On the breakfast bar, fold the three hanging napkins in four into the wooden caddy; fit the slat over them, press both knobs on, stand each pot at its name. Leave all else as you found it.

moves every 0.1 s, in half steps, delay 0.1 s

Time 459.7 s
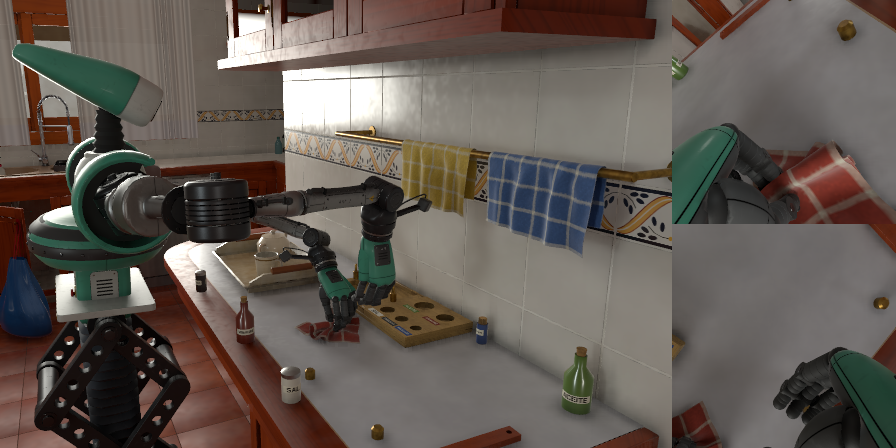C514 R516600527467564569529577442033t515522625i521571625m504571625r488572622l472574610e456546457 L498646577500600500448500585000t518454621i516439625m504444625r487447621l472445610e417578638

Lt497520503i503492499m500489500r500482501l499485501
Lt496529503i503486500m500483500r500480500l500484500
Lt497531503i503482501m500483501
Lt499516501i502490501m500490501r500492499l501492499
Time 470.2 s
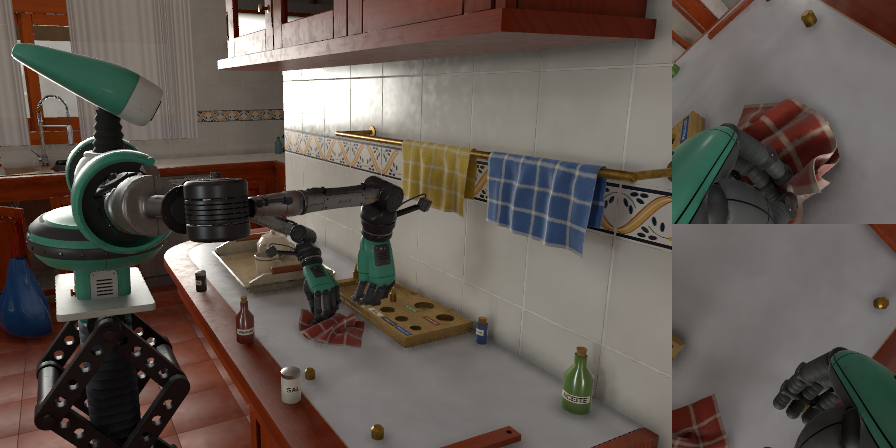C514 R516600527467564569529577442033t515522625i521571625m504571625r488572622l472574610e456546457 L488647592500600500453500588000t517452620i522441625m504445623r487446622l472444609e407579652

hold
Ll500501500
L499502503
L499492503e502488506
L501474502
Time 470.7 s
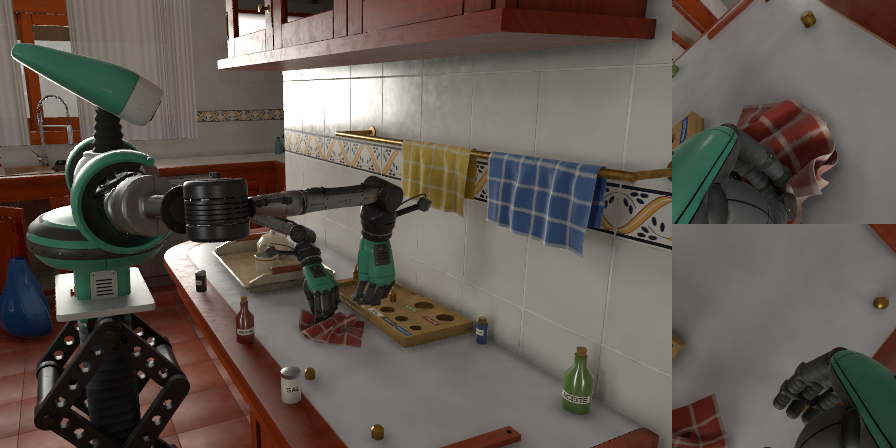C514 R516600527467564569529577442033t515522625i521571625m504571625r488572622l472574610e456546457 L487647592500600500453500588000t516452620i520441625m503446623r487448622l473446609e407579652

L502456499i499523490
L501448497
L500448496
L504448492t502476486i493520491r500501500l500501500
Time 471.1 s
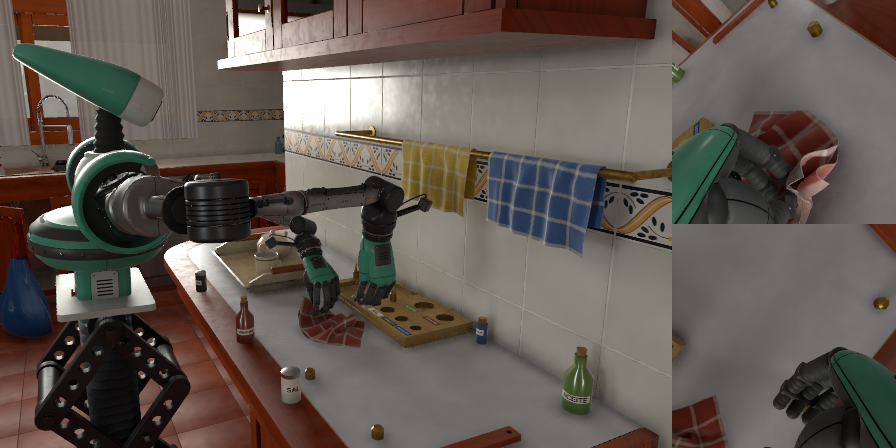C514 R516600527466564569529577442033t515522625i521571625m504571625r488572622l472574610e456546457 L487640592500600501453499588000t517451620i527443625m503446623r487448622l473446609e407575654

L505450492i491518492m501507497
L507448489t504478487i493519491e510472498
L505448492i499523490l500501500e510472498
L504446494m502511495r500501500e507472502
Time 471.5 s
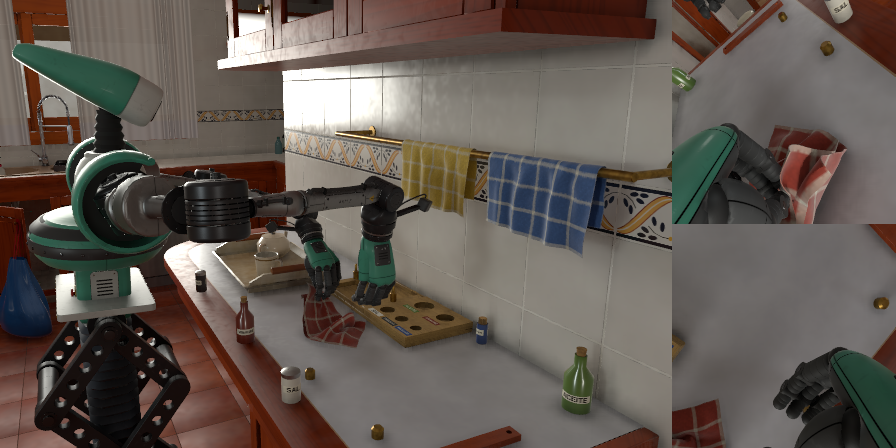C514 R516600527466564569529577442033t515522625i521571625m504571625r488572622l472574610e456546457 L488630590500600501453499588000t511448618i519441626m502443625r487449622l472447609e408570655

L503448497
L502446499500496500500
L503444501500490500500
L501444504501484502500
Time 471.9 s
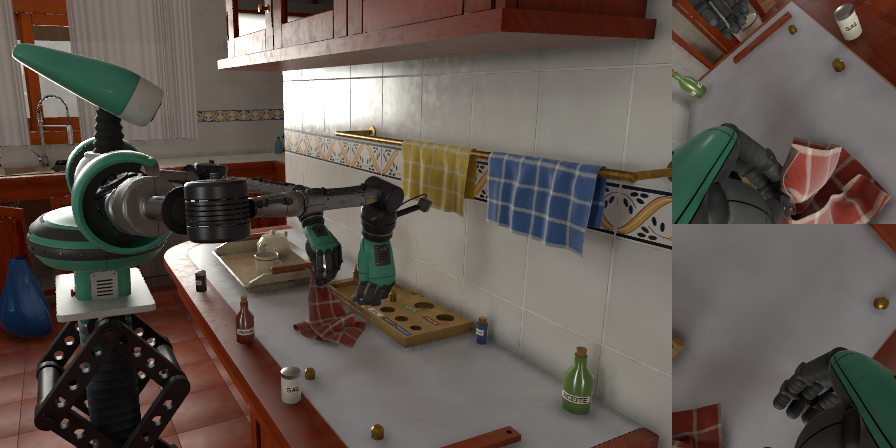C514 R516600527466564569529577442033t515522625i521571625m504571625r488572622l472574610e456546457 L489618589500600501452500588000t511448618i520442626m503443625r487449622l472447609e409565655

L501442504500482500500
L501444504500480500500
L501446504500478500500e495462508
L502452506500476500500e493460509
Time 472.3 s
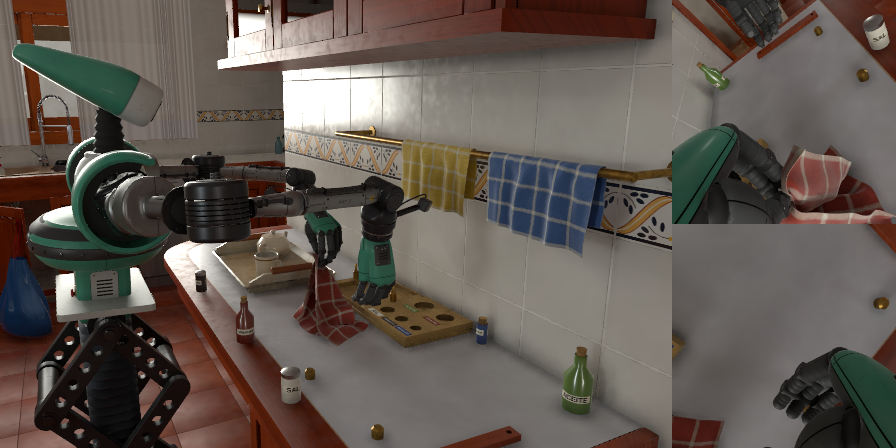C514 R516600527466564569529577442033t515522625i521571625m504571625r488572622l472574610e456546457 L490607590500600501441500581000t511448618i520442626m503443625r487450622l472447609e408559657

L502456506500474500500
L500462504500474500500
L501464508500476500500
L502466510499474498500t508478487
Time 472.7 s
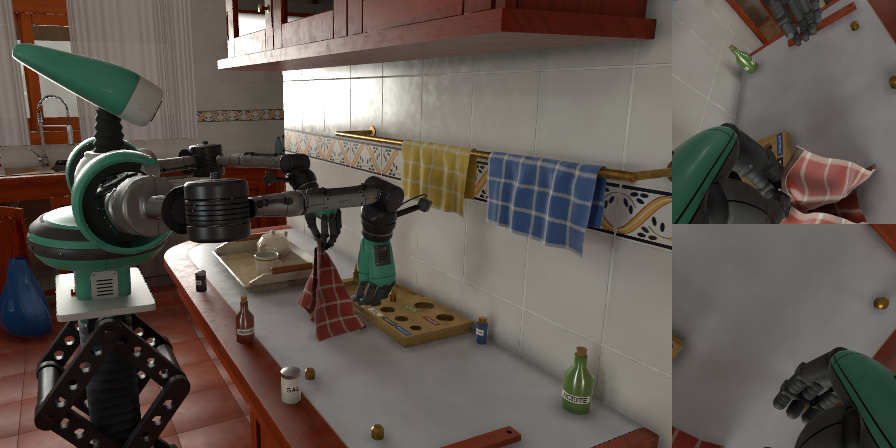C514 R516600527466564569529577442033t515522625i521571625m504571625r488572622l472574610e456546457 L490597591500600500428500569000t511448618i520442626m503443626r487450622l472447609e407551659

L502466512499472496500
L500468513499470496500
L499468515498468494500
L499470520497466493500
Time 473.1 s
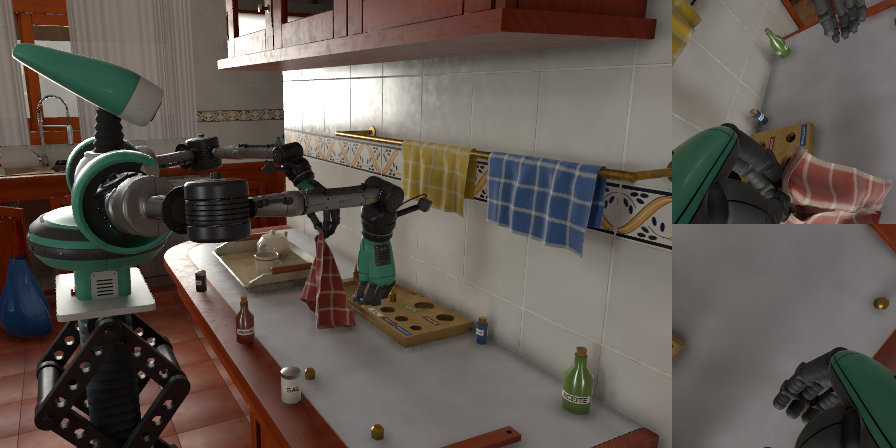C514 R516600527466564569529577442033t515522625i521571625m504571625r488572622l472574610e456546457 L491590594502600500415502553000t511448619i520442626m503443626r487450622l472447609e405547661

L499472520497464493500i499524489l500501500
L499472522497464493500e486474507
L499476522497464493500m502512494e489476504
L500478523499464492500i496522490e489478504
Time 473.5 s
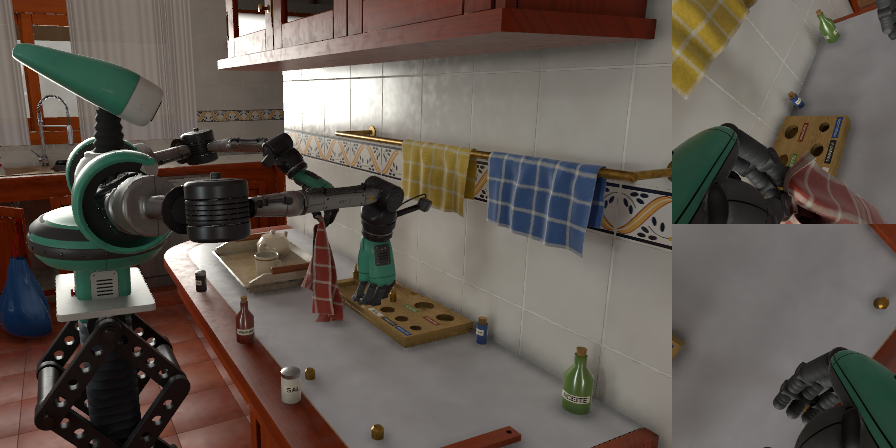C514 R516600527466564569529577442033t515522625i521571625m504571625r488572622l472574610e456546457 L491584598508600499405508530000t513448619i524443626m503443626r487450622l472448609e401542663

L500484523499464492500r500501500e491484503
L500486523499464492500i496522490
L500490523499464492500i498523490
L500492523500466494500
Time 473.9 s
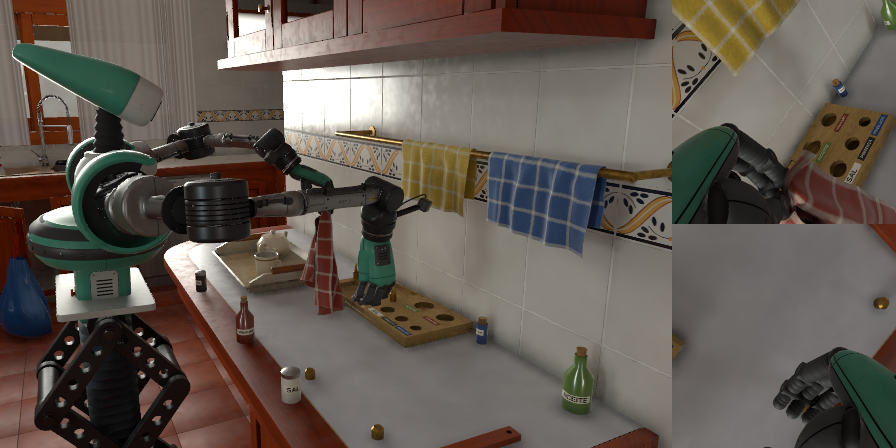C514 R516600527466564569529577442033t515522625i521571625m504571625r488572622l472574610e456546457 L491581603514599500401514504000t512448619i521443626m503443626r487450622l472448609e399538664

L500496523500468494500
L503500525502468493500t507477487
L503500525502468493500
L503500526504468492500
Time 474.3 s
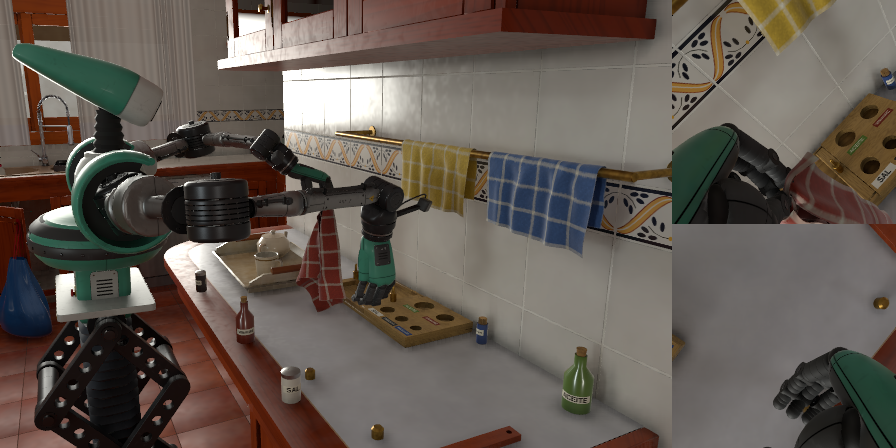C514 R516600527467564569529577442033t515522625i521571625m504571625r488572622l472574610e456546457 L492579608519598504404520481000t513448619i523443626m504443626r487450622l472448609e399538663

L502500529504468492500
L502500523504474494500m501513493e507490491
L500500513503484497500
L500500506501492497500
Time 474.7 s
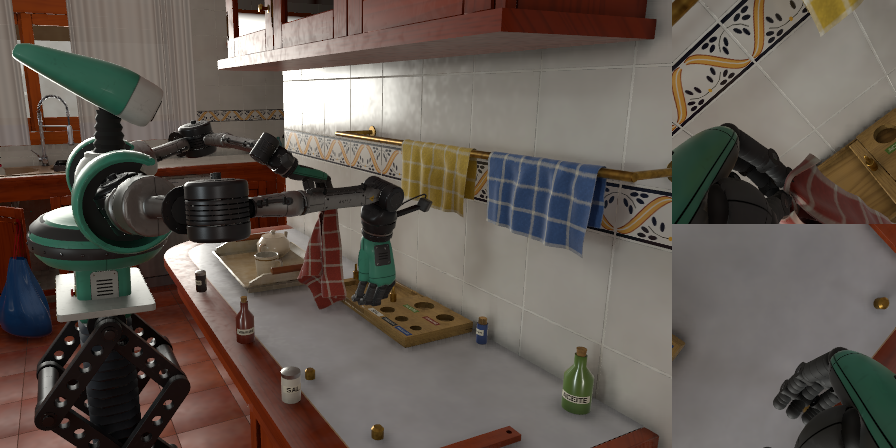C514 R516600527466564569529577442033t515522625i521571625m504571625r488572622l472574610e456546457 L492580614523597510411525461000t513447619i523443626m504442626r487450622l472448609e401537662

hold
hold
hold
hold
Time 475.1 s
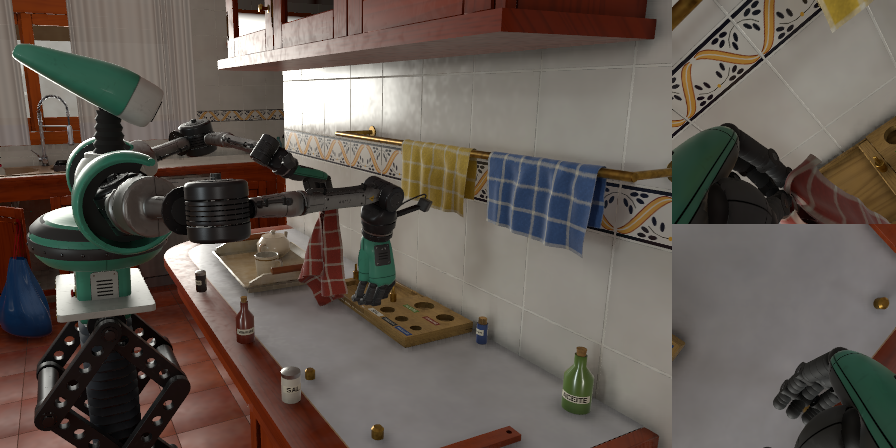C514 R516600527467564569529577442033t515522625i521571625m504571625r488572622l472574610e456546457 L493580615524596512413526458000t513447619i523443626m503442626r487450622l472448609e401536661

hold
hold
hold
hold
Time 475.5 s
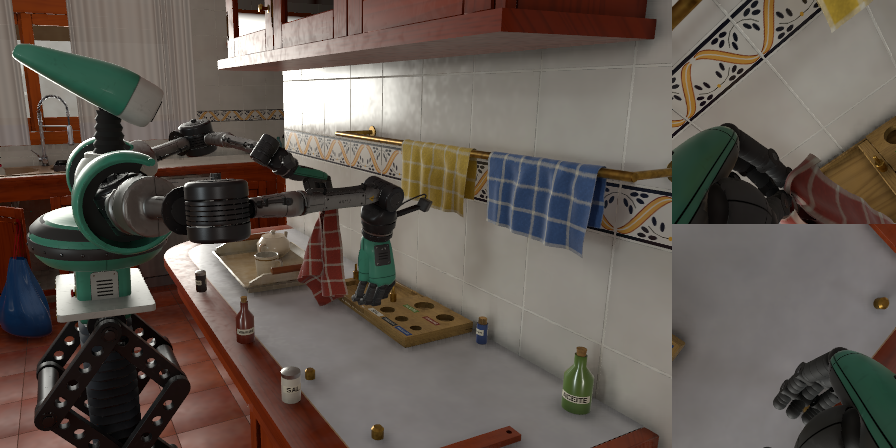C514 R516600527467564569529577442033t515522625i521571625m504571625r488572622l472574610e456546457 L493580615524596512413526458000t513447619i523443626m503442626r487450622l472448609e401536661

hold
hold
hold
hold
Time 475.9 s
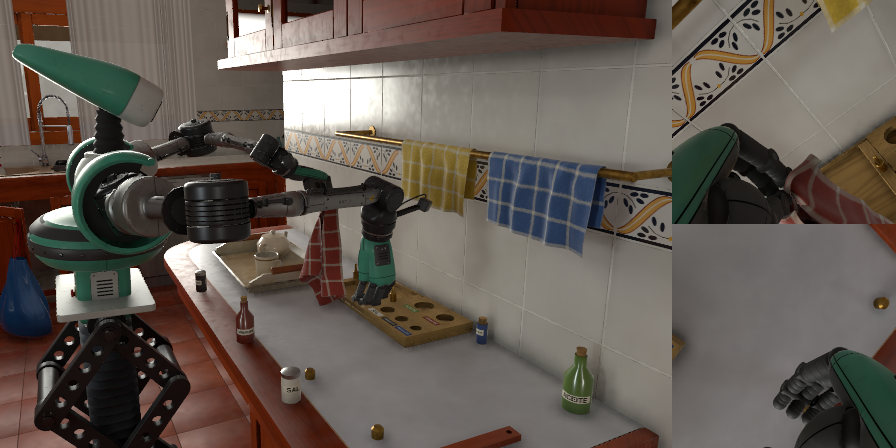C514 R516600527466564569529577442033t515522625i521571625m504571625r488572622l472574610e456546457 L493580615524596512413526458000t513447619i523443626m503442626r487450622l472448609e401536661

hold
hold
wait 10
R497500503503498497500 L500496500500502500500
R496500508507496491500i500501500m500501500 L500494500500506500500
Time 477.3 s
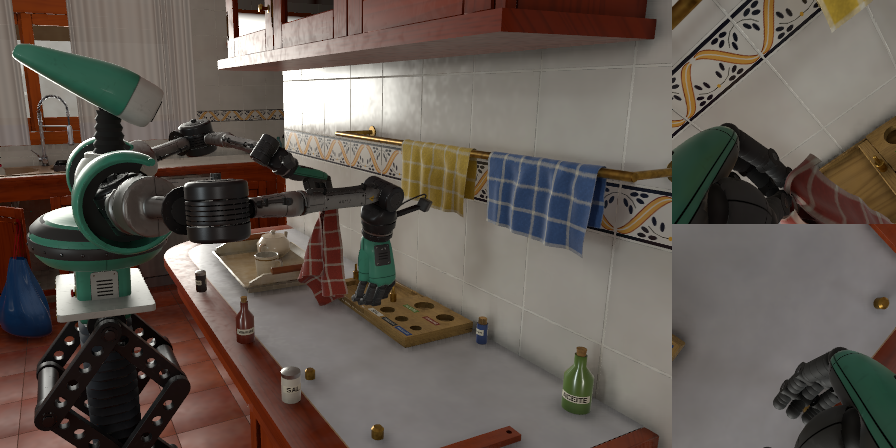C514 R516600527467564569529577443033t515522625i521571625m504571625r488572622l472574610e456546457 L493580615524596512413526458000t513447619i523443626m503442626r487450622l472448609e401536661

R492500514513492484500 L498488501500512500500
R489500521518490479500 L498482501500518500500
R486500525521488477500 L499478503500522500500
R484500527523488476500t500499500r500501500l500501500 L499478503500522500500
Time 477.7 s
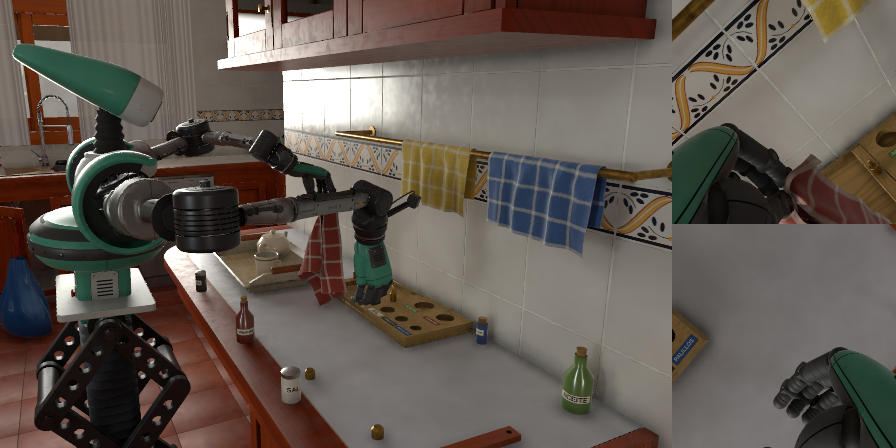C514 R515600531470561573542577452034t515523625i521572625m504572625r488572622l472574610e453549454 L493577615524597509409526467000t513447619i523443626m503442626r487450622l472448609e399536663

R486500526523488476500 L499480503500522500500
R489500528523488475500 L499480503500522500500
R487502528523488476500 L499480503500522500500
R486502531523488476500i500501500m500501500 L499480503499522498500e479494512
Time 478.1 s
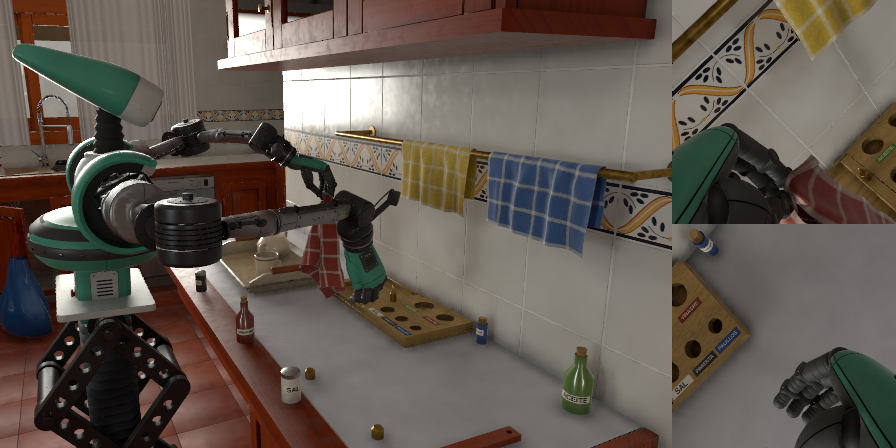C514 R512600537473554580559575470035t515522625i521572625m504572625r488573622l472575610e447552449 L492573615525597506405526482000t513447619i523443626m503442626r487450622l472448609e395536666

R486500531521490477500 L499480503499522498500
R488500532521490477500t500499500 L497480503500524500500
R488504532522490479500 L497480503498524501500
R488502532522488479500r500501500l500501500 L499480503498524501500
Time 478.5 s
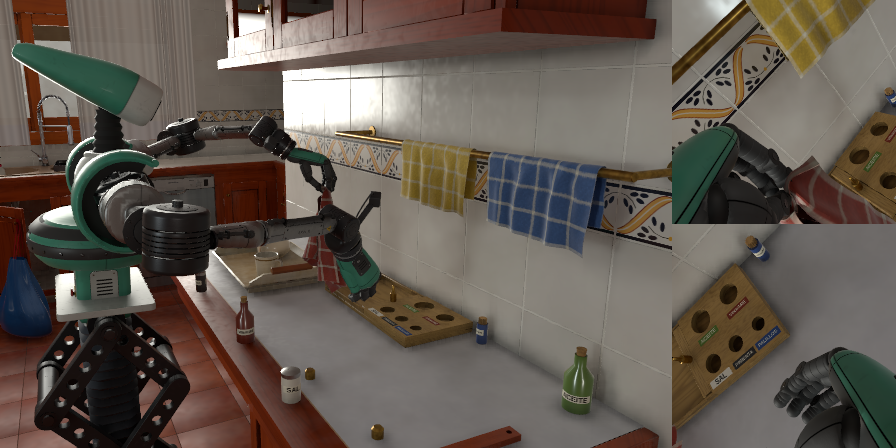C514 R510600544474545586573567486036t515521625i521573625m504573625r488573622l472575610e443554446 L492569615526597501403526498000t512447619i523443626m503442626r487450622l472448609e391536669

R487502535522490479500 L501480504500522500500
R487502535521490477500 L500480504500522500500
R485504535522490479500 L499480503500524500500
R486504537522488479500i500501500m500501500 L499480503500524500500
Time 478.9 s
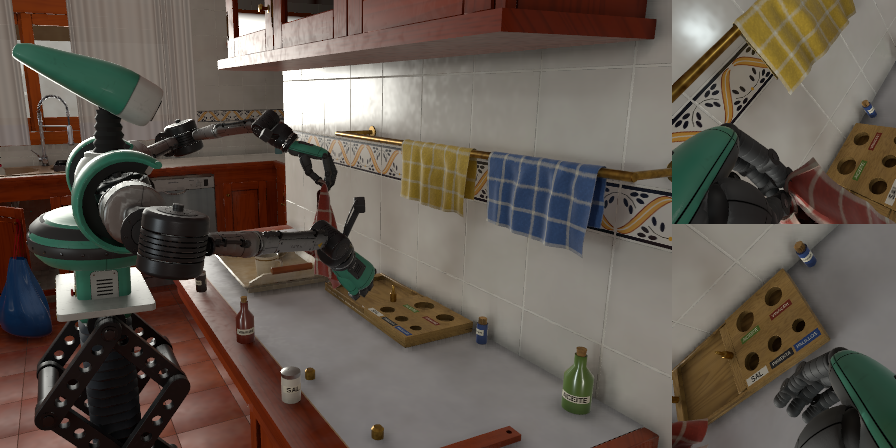C514 R507600551473535590583556503036t515521625i521573625m504573625r488574622l472575610e442555445 L492565616526597497404526514000t512447619i523443626m503442626r487450622l472448609e388537670

R487506539522488479500 L499480503500526500500
R489508538520490480500 L499482503498524501500
R490508531518492485500 L499484503498520501500
R493506526514494486500 L499486503499516498500
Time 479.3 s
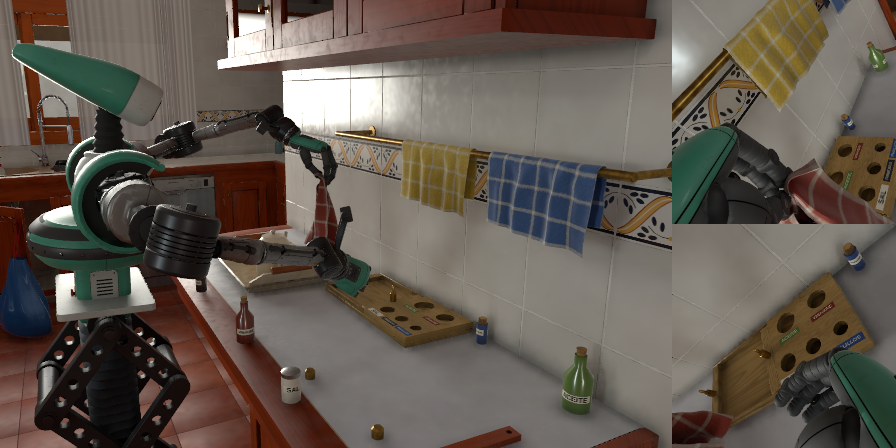C514 R504601560470525592589542517037t515521625i521573625m504573626r488574622l472575610e445556447 L492561616524597492408526530000t512447619i523443626m503442626r487450622l472448609e388538671

R495506521513494489500 L498488501500516500500
R494506519511494489500 L500490500500514500500i497523489
Re501518504
Le496496501
